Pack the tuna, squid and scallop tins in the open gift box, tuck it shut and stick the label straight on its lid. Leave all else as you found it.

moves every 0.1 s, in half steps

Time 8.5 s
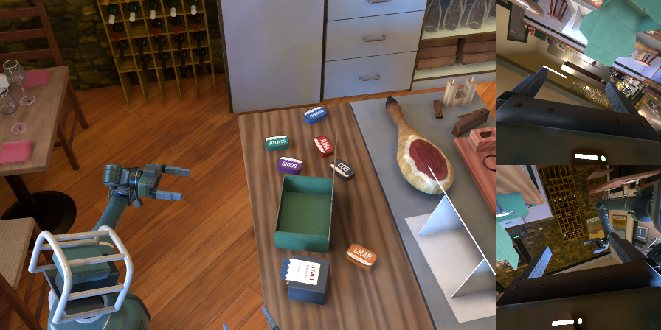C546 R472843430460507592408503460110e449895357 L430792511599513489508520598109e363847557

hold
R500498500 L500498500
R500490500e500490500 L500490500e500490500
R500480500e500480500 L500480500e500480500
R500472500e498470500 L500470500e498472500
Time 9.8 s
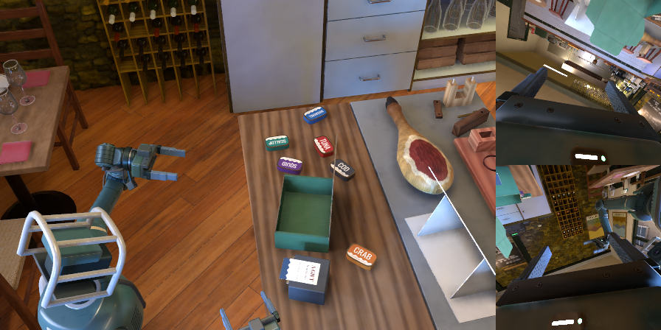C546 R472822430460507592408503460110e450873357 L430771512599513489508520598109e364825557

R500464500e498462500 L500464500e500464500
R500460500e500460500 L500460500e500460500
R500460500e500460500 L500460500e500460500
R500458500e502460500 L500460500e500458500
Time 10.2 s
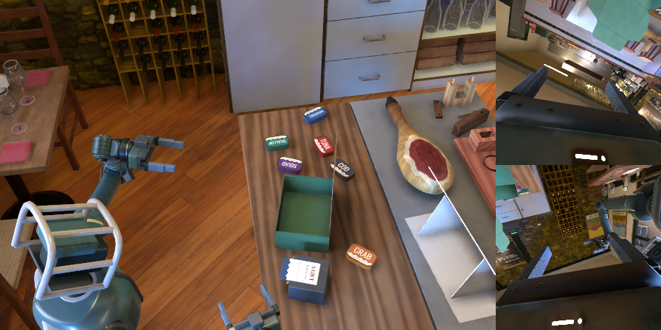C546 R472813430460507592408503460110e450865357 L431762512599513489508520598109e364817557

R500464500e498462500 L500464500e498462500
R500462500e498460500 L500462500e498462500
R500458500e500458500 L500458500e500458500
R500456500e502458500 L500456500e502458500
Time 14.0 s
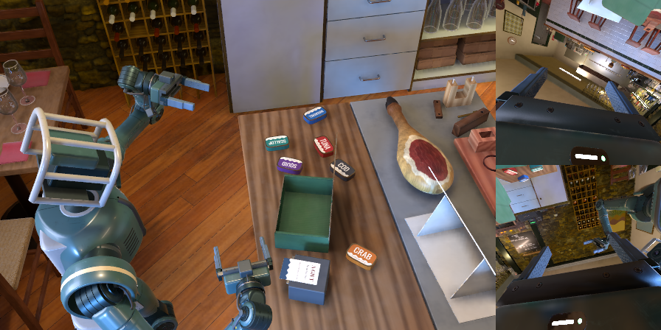C546 R473781450481507598402503481110e434833384 L450730539594513468529520594109e394786598

B516539471
B516539470
B517539470
B517539470
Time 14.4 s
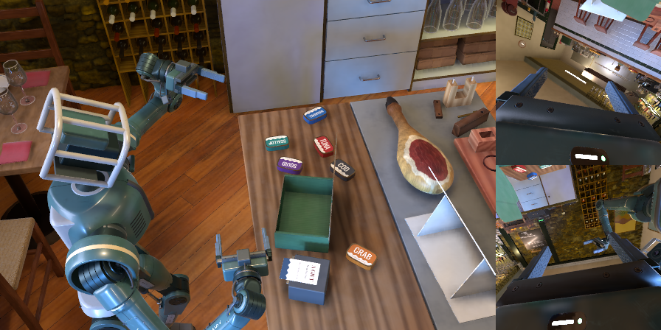C546 R474781459490507599401503490110e430833396 L459730549591513460537520591109e409786613

B516538471
B516537471
B515536472
B515536473
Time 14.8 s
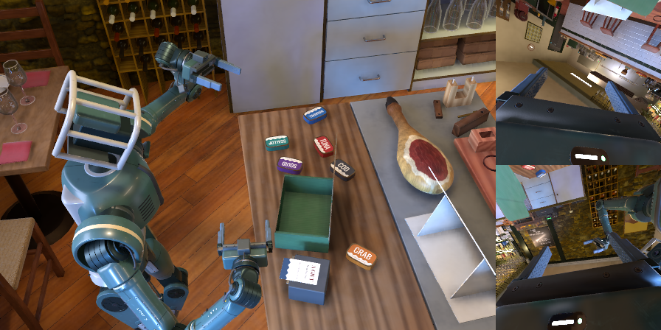C546 R477781466499507600400503499110e427833408 L470730558587513452545520587109e425786625

B514535474
B514532475
B513530477
B512529478
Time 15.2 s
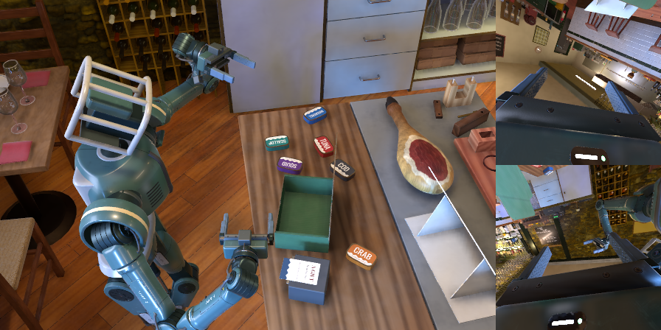C546 R479781473507507600400503506110e425833418 L479730565583513446552520583109e440786636

B511527480
B510524481
B509521484
B507519486
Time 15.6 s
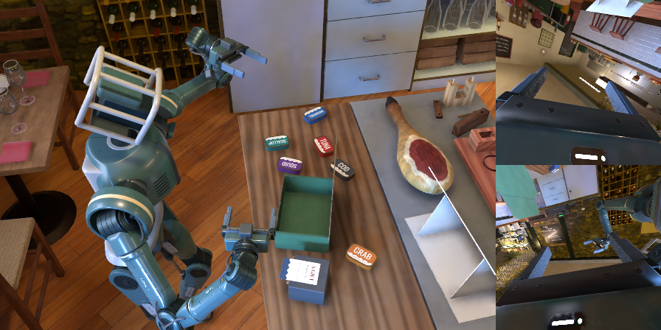C546 R481781478512507599401503512110e424833426 L486730569580513441556520580109e452786642

B506516488
B505514489
B504511492
B503507495
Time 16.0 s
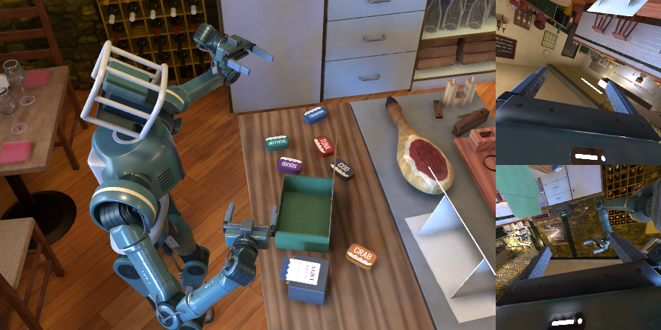C546 R483781481515507599401503515110e424833431 L491730572578513438559520578109e458786646

B502503497
hold
hold
hold
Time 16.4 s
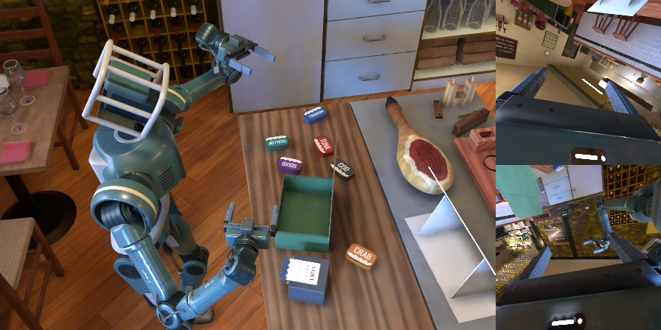C546 R483781481516507598401503516110e424833432 L492730572577513438559520578109e460786646

hold
hold
hold
R506494500508500503460 L502508496500504506475
R514486503516502505460 L507518493497508514500
